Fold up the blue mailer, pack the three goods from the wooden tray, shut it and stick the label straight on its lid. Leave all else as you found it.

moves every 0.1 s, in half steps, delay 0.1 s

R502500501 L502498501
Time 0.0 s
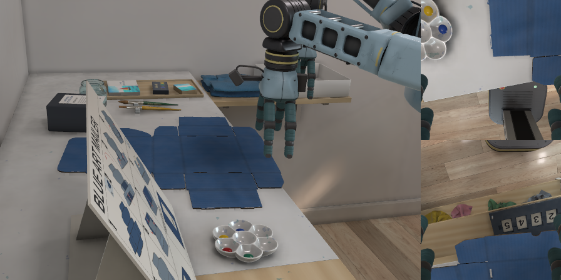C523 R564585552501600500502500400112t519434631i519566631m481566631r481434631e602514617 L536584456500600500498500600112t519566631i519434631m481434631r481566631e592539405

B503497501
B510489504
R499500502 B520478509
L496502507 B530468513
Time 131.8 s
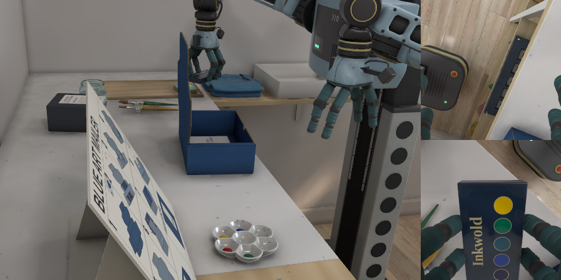C523 R501593601500600500580500440049t519469630i519534631m481534631r481469631e528527674 L571579466502600497417500445112t518566631i519434631m481434631r481567631e642551465

R524496371499552502500
R525496364497556501500
R526496363497556501500e485486373
R526496363497556501500e494490368
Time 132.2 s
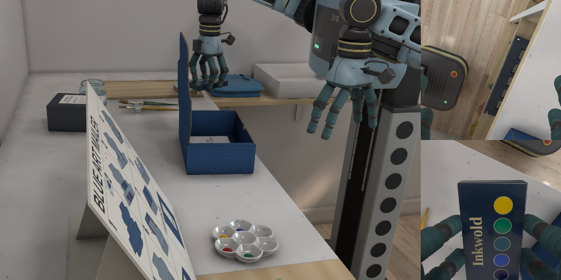C523 R505592579500600501559501419049t519469630i519534631m481534631r481469631e522524655 L571579465502600497417500445112t518566631i519434631m481434631r481567631e642551465

R524496362497556501500e504496367
R523496363497556501500e513504365
R520498366497550501500
R512504371496542503500
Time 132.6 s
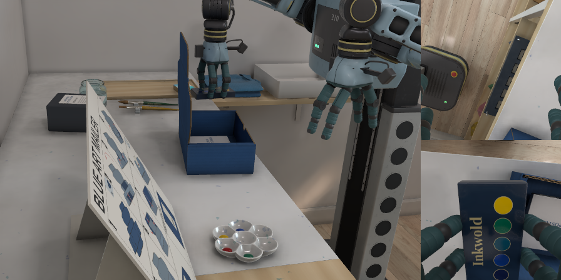C523 R508592556501600501529501404049t519469630i519534631m481534631r481469631e522523632 L571579465502600497417500445112t518566631i519434631m481434631r481567631e642551465

R502514386496528503500
R495528405
R493552440
R495570470
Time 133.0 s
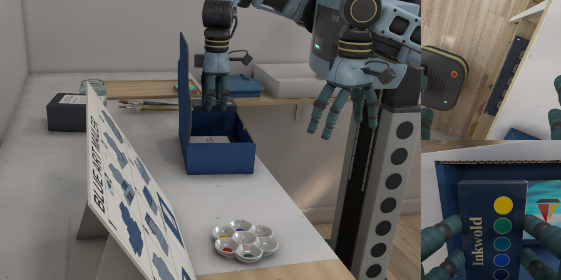C523 R508597535501600501514501401049t519469630i519534631m481534631r481469631e528531609 L571579465502600498417500445112t518566631i519434631m481434631r481567631e642551465

R497582494
R499582502
R501568503
R501550503
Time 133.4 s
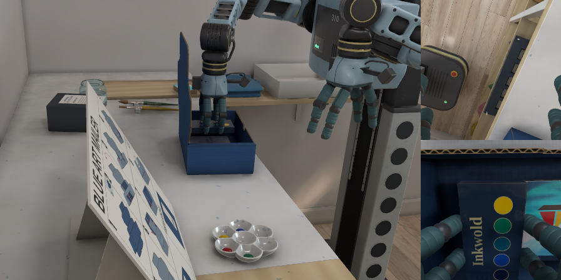C523 R508610534500600500514500401049t519469630i519534631m481534631r481469631e528538606 L571579465502600498417500445112t518566631i519434631m481434631r481567631e642551465

R501532503
R501518503
hold
R501502503
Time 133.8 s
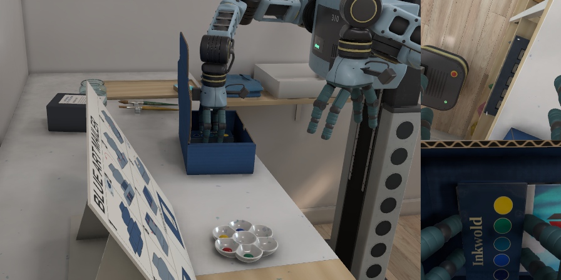C523 R508615534500600500514500401049t519469630i519534631m481534631r481469631e528540606 L571579465502600498417500445112t518566631i519434631m481434631r481567631e642551465

hold
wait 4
R502498505
hold
hold
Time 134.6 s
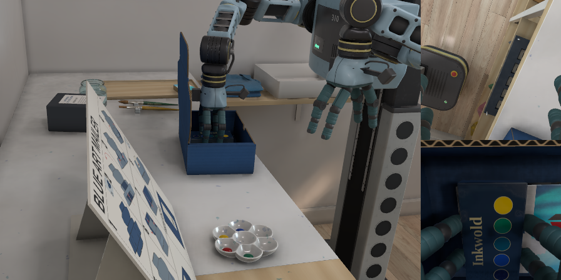C523 R508615534500600500514500401049t519469630i519534631m481534631r481469631e527540606 L571579465502600498417500445112t518566631i519434631m481434631r481567631e642551465

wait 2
Rt500508499i500485498m500486498r500514498
Rt500499500i500499500m500499500r500499500
Rt500498500i500502500m500502500r500498500
Rt500496500i500504500m500504500r500496500
Rt500493500i500507500m500507500r500493500
Rt500493500
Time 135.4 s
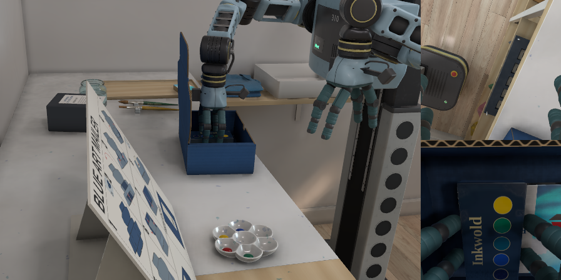C523 R508615534500600500514500401056t519465631i519537631m481537631r481465631e527540606 L571579465502600498417500445112t518566631i519434631m481434631r481567631e642551465

Rt500496500i500502500m500502500
Rr500498500
hold
hold
R501486503
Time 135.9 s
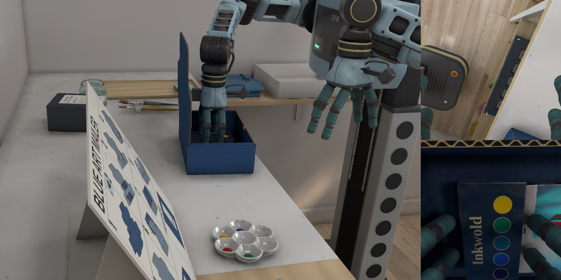C523 R508615534500600500514500401064t519460631i519541631m481541631r481460631e527540606 L571579465502600498417500445112t518566631i519434631m481434631r481567631e642551465

R501466503
R503440504
R503412504
R506402523
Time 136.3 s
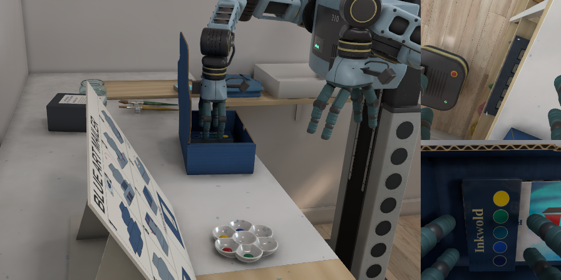C523 R508607534500600500514500401064t519460631i519541631m481540631r481460631e527536607 L571579465502600498417500445112t518566631i519434631m481434631r481567631e642551465

R509406556
R512428594
R512454625
R506478645501488498500
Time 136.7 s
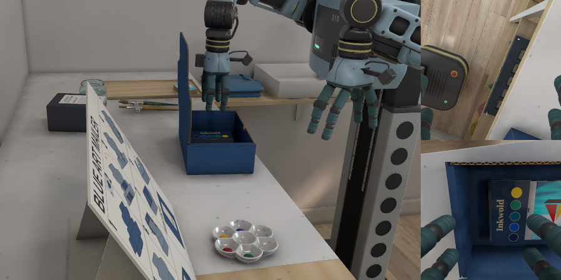C523 R509594544499600499514499401064t519460631i519541631m481540631r481460631e525527616 L571579465502600498417500445112t518566631i519434631m481434631r481567631e642551465

R495492653502464496500
R484502654504442497500
R471506652503428499500
R465510651503420499500
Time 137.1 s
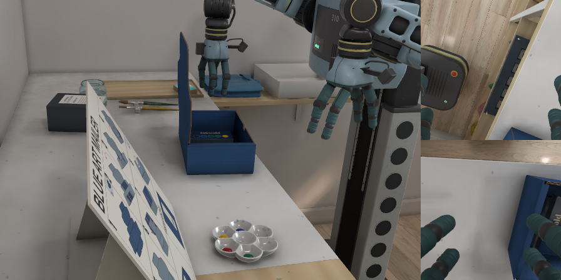C523 R507593572499600499540499409064t519460631i519541631m481540631r481460631e521523647 L571579465502600498417500445112t518566631i519434631m481434631r481567631e642551465

R463512650503418499500
R460514651504416500500
R460514651504416500500e535528615
R461514646504418500500e543526608
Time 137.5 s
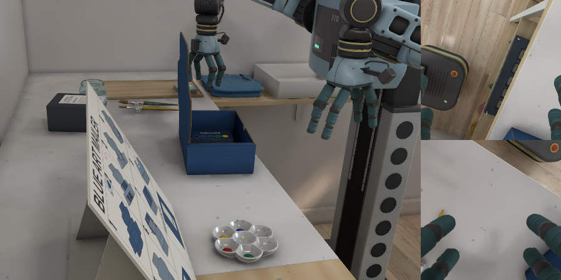C523 R501594594499600499575500434064t519460631i519541631m481540631r481460631e524526665 L571579465502600498417500445112t518566631i519434631m481434631r481567631e642551465

R463512641503420499500e547526596
R465512637503424499500
R466512636502424501500
R463512636504426502500
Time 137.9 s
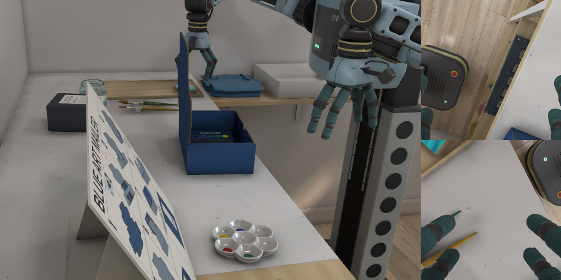C523 R494596618500600499597499475064t519460631i519541631m481540631r481460631e532531682 L571579465502600498417500445112t518566631i519434631m481434631r481567631e642551465

R464512635504426502500
R465512633504426502500
R467512629502428501500
R471510613503438499500
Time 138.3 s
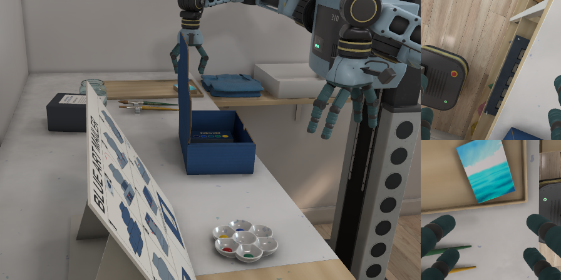C523 R487598643500600499597501523064t519460631i519541631m481540631r481460631e543538696 L571579465502600498417500445112t518566631i519434631m481434631r481567631e642551465

R480508587503452499500
R487506556504470502500
hold
R499502511502494501500
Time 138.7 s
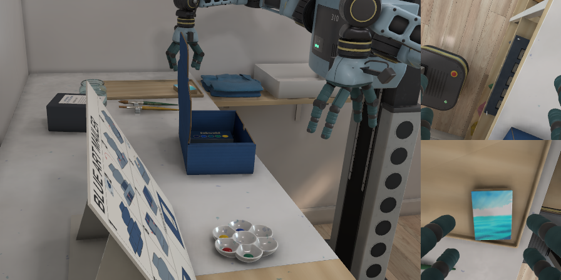C523 R484599654500600499590500544064t519460631i519541631m481540631r481460631e546540699 L571579466502600498417500445112t518566631i519434631m481434631r481567631e642551465

R501500503
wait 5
R503500499
hold
hold
hold
